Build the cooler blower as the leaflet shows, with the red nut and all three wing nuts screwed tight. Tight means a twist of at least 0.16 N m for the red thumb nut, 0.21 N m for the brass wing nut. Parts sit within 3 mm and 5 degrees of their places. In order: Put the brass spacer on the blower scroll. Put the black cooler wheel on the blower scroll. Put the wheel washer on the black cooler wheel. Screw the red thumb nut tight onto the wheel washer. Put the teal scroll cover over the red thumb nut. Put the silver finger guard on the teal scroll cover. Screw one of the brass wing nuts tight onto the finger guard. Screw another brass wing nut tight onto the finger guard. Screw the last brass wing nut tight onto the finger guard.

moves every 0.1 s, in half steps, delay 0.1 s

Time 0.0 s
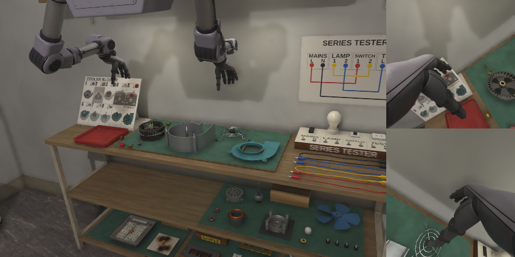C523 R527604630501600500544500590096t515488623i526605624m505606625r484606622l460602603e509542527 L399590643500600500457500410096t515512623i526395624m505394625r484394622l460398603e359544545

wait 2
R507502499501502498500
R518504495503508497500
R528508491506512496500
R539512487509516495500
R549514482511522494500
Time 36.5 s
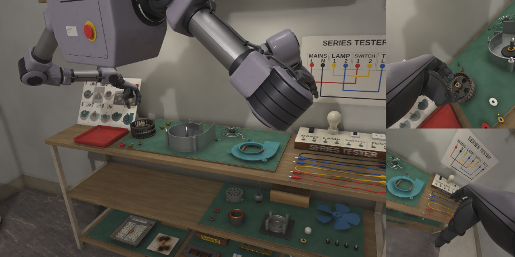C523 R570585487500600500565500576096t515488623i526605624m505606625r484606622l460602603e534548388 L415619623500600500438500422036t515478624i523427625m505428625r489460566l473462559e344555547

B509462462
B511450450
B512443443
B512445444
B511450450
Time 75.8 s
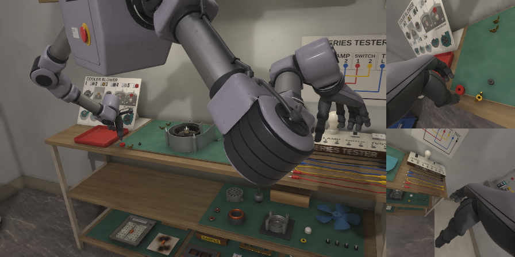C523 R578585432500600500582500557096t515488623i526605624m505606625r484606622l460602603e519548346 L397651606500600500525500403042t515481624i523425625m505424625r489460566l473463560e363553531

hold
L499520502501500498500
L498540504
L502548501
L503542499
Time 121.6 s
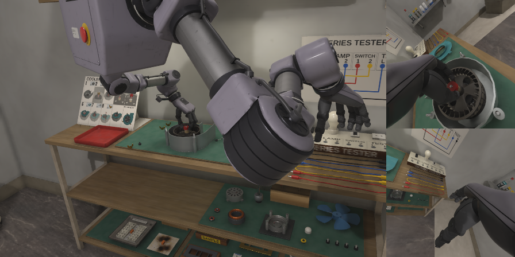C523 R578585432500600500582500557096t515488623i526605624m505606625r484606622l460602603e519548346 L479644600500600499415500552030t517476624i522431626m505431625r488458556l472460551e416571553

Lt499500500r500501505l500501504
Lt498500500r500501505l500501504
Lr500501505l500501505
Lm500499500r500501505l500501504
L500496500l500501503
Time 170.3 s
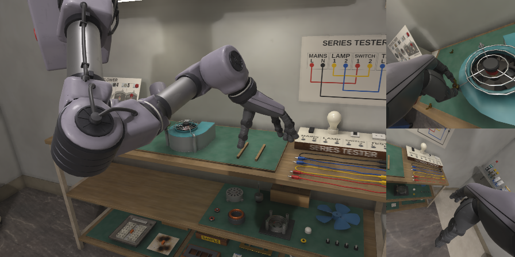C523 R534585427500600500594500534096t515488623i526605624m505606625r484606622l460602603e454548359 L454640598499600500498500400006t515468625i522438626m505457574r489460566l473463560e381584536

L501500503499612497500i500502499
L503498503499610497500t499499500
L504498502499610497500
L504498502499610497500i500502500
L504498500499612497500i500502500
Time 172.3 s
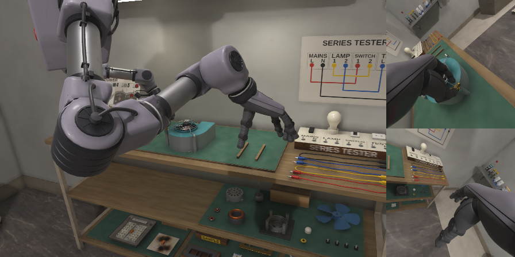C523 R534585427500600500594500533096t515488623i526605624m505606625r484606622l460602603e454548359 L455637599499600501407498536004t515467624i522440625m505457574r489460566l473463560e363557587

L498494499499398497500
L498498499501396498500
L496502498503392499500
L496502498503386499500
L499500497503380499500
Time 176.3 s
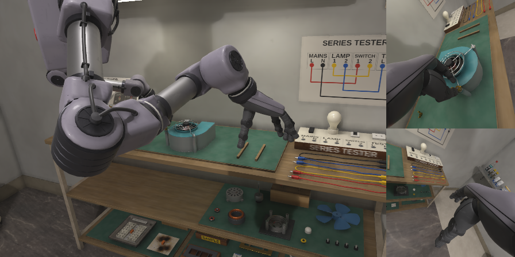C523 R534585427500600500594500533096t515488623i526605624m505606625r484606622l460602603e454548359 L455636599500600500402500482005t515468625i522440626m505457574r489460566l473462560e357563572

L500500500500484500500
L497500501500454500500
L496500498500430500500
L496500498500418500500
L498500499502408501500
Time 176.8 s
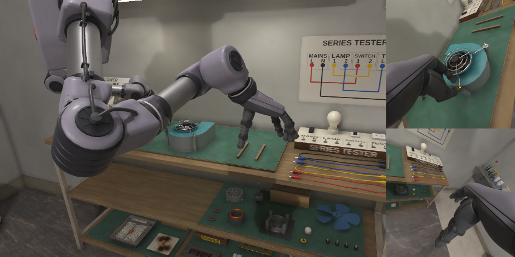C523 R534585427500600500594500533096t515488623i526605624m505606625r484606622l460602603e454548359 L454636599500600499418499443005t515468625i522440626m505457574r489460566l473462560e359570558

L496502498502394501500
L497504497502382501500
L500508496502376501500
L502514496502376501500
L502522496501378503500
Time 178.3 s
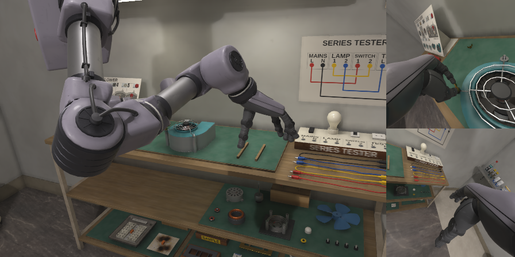C523 R534585427500600500594500533096t515488623i526605624m505606625r484606622l460602603e454548360 L454637599501600502566501425003t515467624i521442625m505457574r489460566l473462560e399587538

L485502489495508502500i501489503
L482496492497538501500i501489503
L484492497497538501500i500496501
L495488502500524500500i500506498
Li500508498
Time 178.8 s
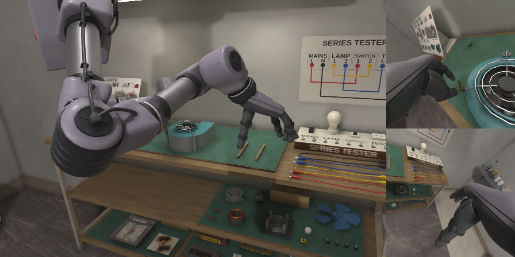C523 R534585427500600500594500534096t515488623i526605624m505606625r484606622l460602603e454548359 L452635598500600500552500414008t515468625i522434627m505457574r489460566l473462560e393586536

hold
Li500502499
hold
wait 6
L499500502
hold
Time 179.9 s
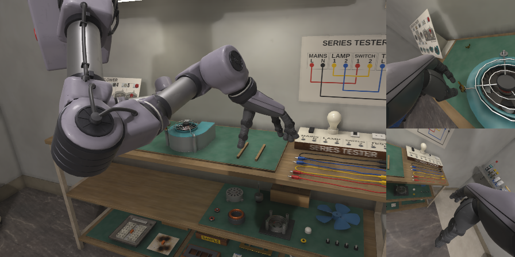C523 R534585427500600500594500533096t515488623i526605624m505606625r484606622l460602603e454548359 L451635598500600500551500414005t515468625i522439625m505457574r489460566l473462560e392586536

hold
hold
L507500503500546500500
L512500508500594500500
L506502507500616500500
L504500506500620500500
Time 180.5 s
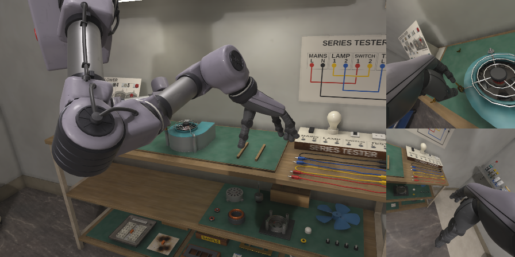C523 R534585427500600500594500533096t515488623i526605624m505606625r484606622l460602603e454548359 L453635599499600500511500401005t515468625i522439625m505457574r489460566l473462560e380584537

L503498503501618498500
L501498503499616497500
L501500503499616497500
L504498502499620497500
L504498502498612499500
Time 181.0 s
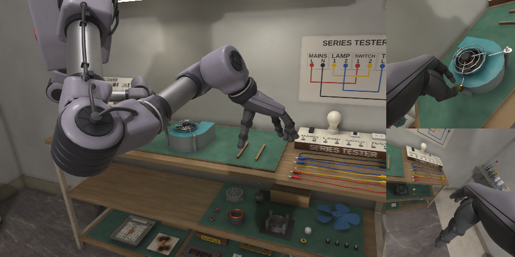C523 R534585427500600500594500534096t515488623i526605624m505606625r484606622l460602603e454548359 L453636600499600501419499442005t515468625i522439625m505457574r489460566l473462560e358569561

L504498500498606499500
L502504501499574497500
L502510501497532497500
L500518496
L500520500
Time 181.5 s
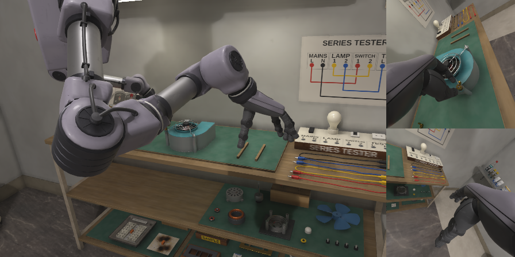C523 R534585427500600500594500533096t515488623i526605624m505606625r484606622l460602603e454548359 L454637599500600500400500501005t515468625i522439625m505457574r489460566l473462560e358560578

L499516502
L500512500
L500508500
hold
L500500500
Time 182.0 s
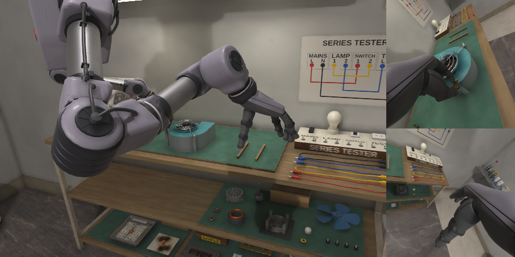C523 R534585427500600500594500533096t515488623i526605624m505606625r484606622l460602603e454548359 L454640600500600500400500501005t515468625i522439625m505457574r489460566l473462560e359562576

hold
L500500500502502501500
L500500500502532501500
L503500499499570502500
L504498502499592502500
L504498500498600499500
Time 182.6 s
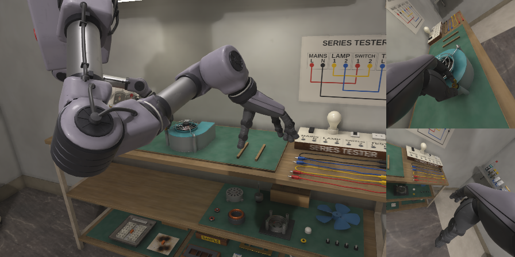C523 R534585427500600500594500533096t515488623i526605624m505606625r484606622l460602603e454548360 L454640600499600501405499531006t515468625i522438626m505457574r489460566l473462560e364559585

L502500496498602499500i500502500
L502498496497600501500t499500499
L500500496497600501500i500503500
L500500496499594502500
L498494499499526502500i500502499
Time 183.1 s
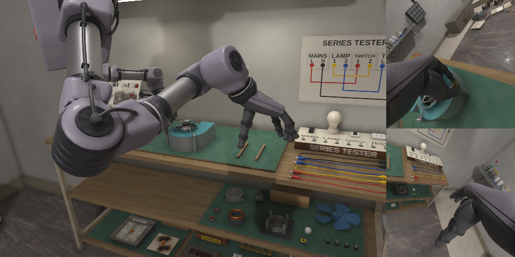C523 R534585427500600500594500533096t515488623i526605624m505606625r484606622l460602603e454548360 L455640599501600500465500594006t515468624i522439626m505457574r489460566l473462560e384568586

L497488503499442502500t500499500i500502499
L493484506501392503500i500500499
L497484503500378500500i500499500
L500486500499384497500
L498490499499394497500
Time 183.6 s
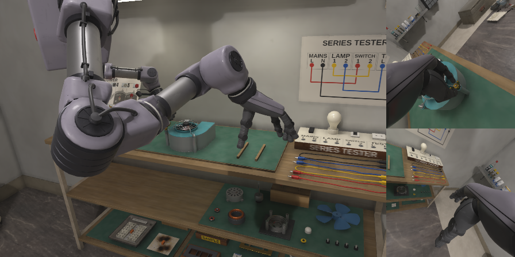C523 R534585427500600500594500534096t515488623i526605624m505606625r484606622l460602603e454548359 L454637600498600501417498556005t515468624i522440625m505457574r489460566l473462560e365556589

L498492499500398496500
L499496497502398496500
L497498497502396496500
L499500497501390498500
L499500497503380499500
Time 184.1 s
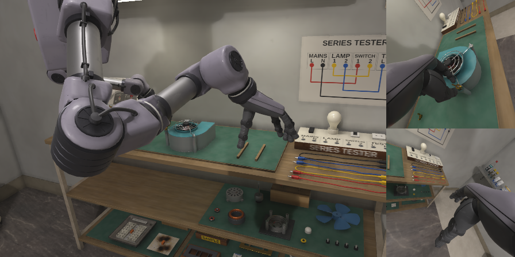C523 R534585427500600500594500533096t515488623i526605624m505606625r484606622l460602603e454548359 L453636600499600499405499468005t515468624i522440625m505457574r489460566l473462560e357567565

L499498497503378499500
L500500496503376499500
L499504497504376502500
L502508496504374502500
L502516495502376501500
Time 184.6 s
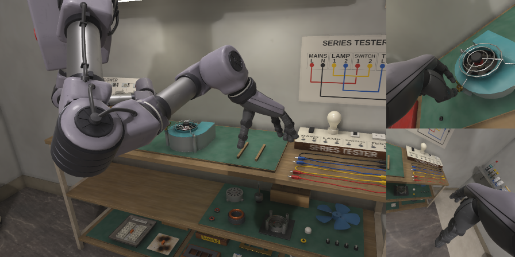C523 R534585427500600500594500533096t515488623i526605624m505606625r484606622l460602603e454548360 L453637599500600499484499401005t515468624i522440625m505457574r489460566l473462560e378583538

L502522496502386501500
L503518499502466501500
L499510502502556501500
L492502503501608503500
L498500505502620501500
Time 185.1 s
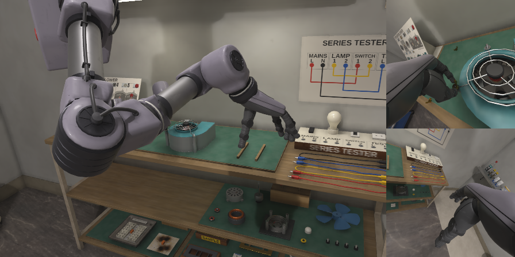C523 R534585427500600500594500533096t515488623i526605624m505606625r484606622l460602603e454548359 L453641598500600499511499401005t516468624i522440625m505457574r489460566l473462560e381584536

L502498505501624498500
L500498504501622498500
L501498503499624497500
L503498503499622497500t498499500
L503498503499618497500
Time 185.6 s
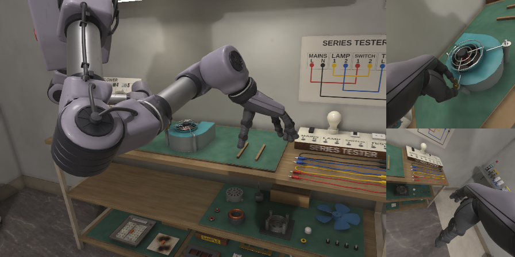C523 R534585427500600500594500534096t515488623i526605624m505606625r484606622l460602603e454548359 L454641599498600500416498445006t516468624i522439626m505457574r489460566l473462560e360571559

L504498502497608497500i500501500
L504498500496604498500
L503496499498604499500t499499500
L503498497498602499500i500502500
L503498497498610499500
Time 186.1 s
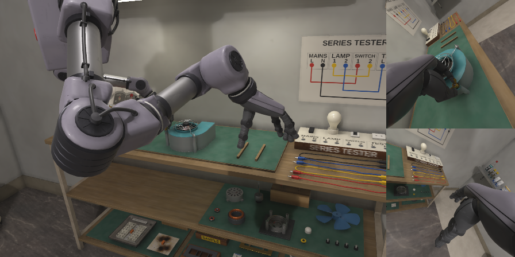C523 R534585427500600500594500533096t515488623i526605624m505606625r484606622l460602603e454548359 L454641600499600502407499537006t514468625i522438626m505457574r489460566l473462560e365559585

L504498495496620500500i500503500
L502498495497624501500t501499500i500503499
L501496494497604501500
L499492497497516501500t501500500i500503499
L497488503498428504500t500499499i500502499
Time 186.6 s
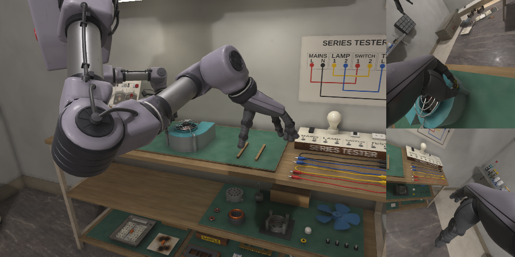C523 R534585427500600500594500533096t515488623i526605624m505606625r484606622l460602603e454548360 L456640598501600501474500597006t515469625i522440626m505457574r489460566l473462560e383567587

L493484506499388502500i500499500
L497484503500380500500
L497488501499386497500
L498490499500396496500
L499494497500400496500
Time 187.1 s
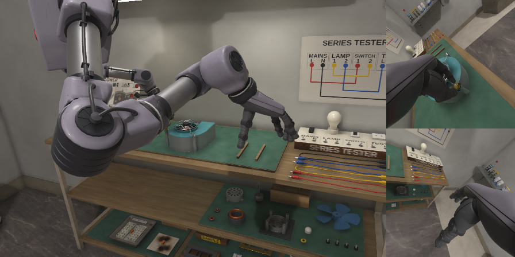C523 R534585427500600500594500533096t515488623i526605624m505606625r484606622l460602603e454548359 L454637600498600500406498535004t515467624i522440625m505457574r489460566l473462560e361556586

L501496498502398496500
L499498497501396498500
L499498497503388499500
L499500497503378499500
L500500496503378499500
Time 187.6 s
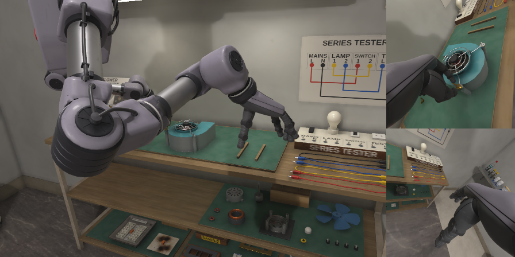C523 R534585427500600500594500533096t515488623i526605624m505606625r484606622l460602603e454548360 L453636600499600499417499444004t515467624i522440625m505457574r489460566l473462560e360572556

L499500497503376499500
L501506498502378501500
L502512496502378501500
L502518495502374501500
L502520495503406503500
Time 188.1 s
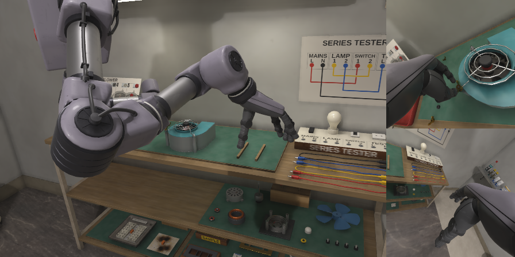C523 R534585427500600500594500533096t515488623i526605624m505606625r484606622l460602603e454548360 L453638599501600499513499401004t514467624i522440625m505457574r489460566l473462560e386585536

L503518499503492503500t502501501
L498510504501576503500
L494502504500616500500
L498498505500624500500
L500498504501624498500t498499500
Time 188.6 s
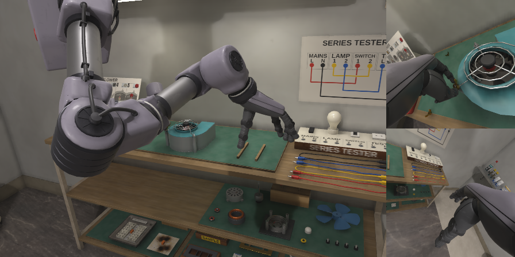C523 R534585427500600500594500533096t515488623i526605624m505606625r484606622l460602603e454548359 L453641599499600499483499402006t516469625i522439625m505457574r489460566l473462560e374581540

L500498504501622498500
L501498503499622497500
L504496502499620497500t498499499
L504496502499616497500
L504498500499608497500
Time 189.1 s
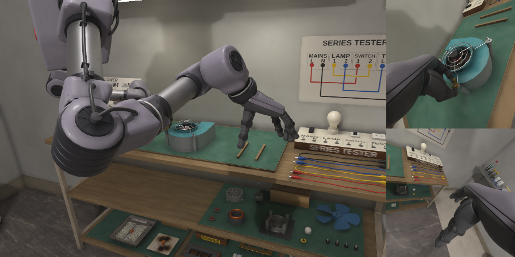C523 R534585427500600500594500534096t515488623i526605624m505606625r484606622l460602603e454548359 L454641599498600501405499469006t515468624i522438626m505457574r489460566l473462560e359566568

L504498500498604499500t499498500
L504498500498604499500i500502500
L503498497496608500500i500503500
L504498495496616500500i500503499
L502498495497622501500i500504499
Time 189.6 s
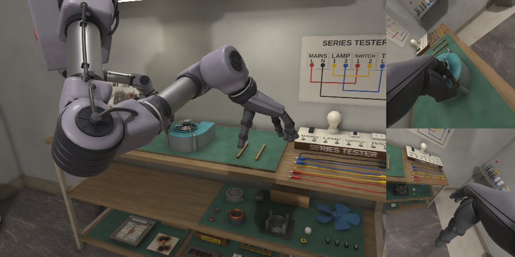C523 R534585427500600500594500533096t515488623i526605624m505606625r484606622l460602603e454548360 L455641600499600501419499559005t514467624i522438626m505457574r489460566l473462560e371561587

L501498494498624499500
L501496494497602501500t501500500
L500496496497558503500i500503499
L498498499
hold
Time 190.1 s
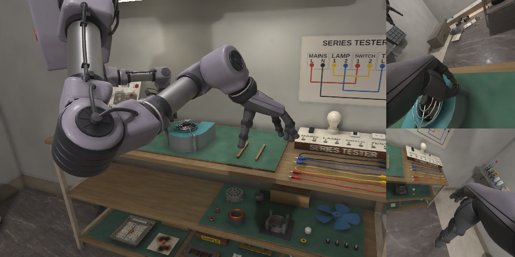C523 R534585427500600500594500533096t515488623i526605624m505606625r484606622l460602603e454548360 L455640598500600500485500599005t515468625i522440626m505457574r489460566l473462560e388570585

L499500502
hold
L499496502500478500500
L498490504502432501500i500501499
L496486505502394501500
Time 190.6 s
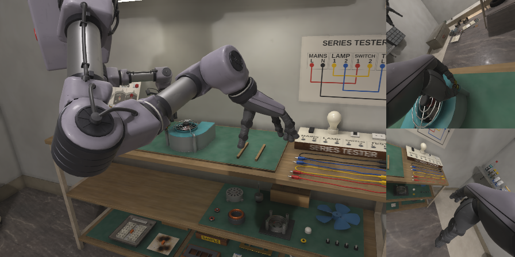C523 R534585427500600500594500533096t515488623i526605624m505606625r484606622l460602603e454548359 L455640599500600500475500597004t515467625i522441625m505457574r489460566l473462560e383567587

L494484504501378498500
L497484501500380496500i500499500
L500488500500390496500i500499501
L499492497500398496500i500499501
L500494496500402496500
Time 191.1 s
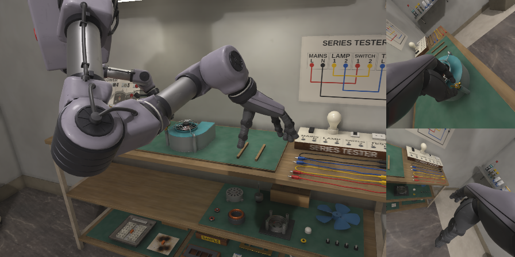C523 R534585427500600500594500533096t515488623i526605624m505606625r484606622l460602603e454548359 L454637600498600500404498529004t515467624i522440625m505457574r489460566l473462560e360557584

L498496495502400496500
L499498497501392498500
L499500497501382498500
L499500497503380499500
L500500496504378500500
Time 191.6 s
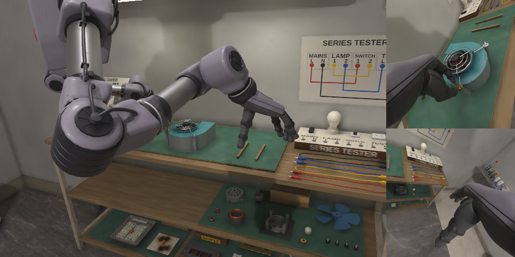C523 R534585427500600500594500533096t515488623i526605624m505606625r484606622l460602603e454548360 L453636600500600498421499438004t515467624i522440626m505457574r489460566l473462560e361573554

L500502496504376502500
L500506496502378501500
L500514496502378501500
L502522495502374501500t500501500
L504520495501428503500
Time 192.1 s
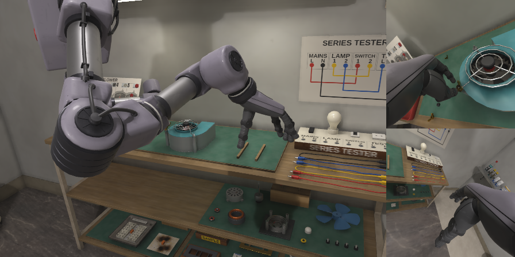C523 R534585427500600500594500533096t515488623i526605624m505606625r484606622l460602603e454548360 L453638599501600499520499402005t515468624i522440626m505457574r489460566l473462560e388585536

L502512501501522503500
L494504504501594503500
L494502504502618501500
L500500504501624498500t499499500
L500498504501624498500
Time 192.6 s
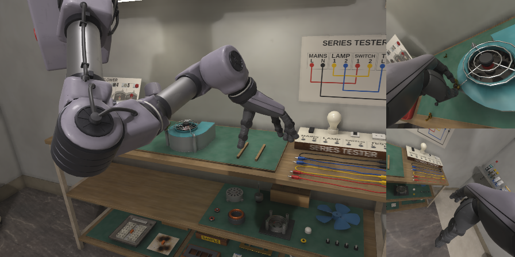C523 R534585427500600500594500533096t515488623i526605624m505606625r484606622l460602603e454548359 L453641599499600500477500403006t516469625i522440626m505457574r489460566l473462560e372581541

L501498503499624497500
L503498503498626499500t498498499
L503498503499618497500
L504498502499610497500
L504498500498606499500t498498500
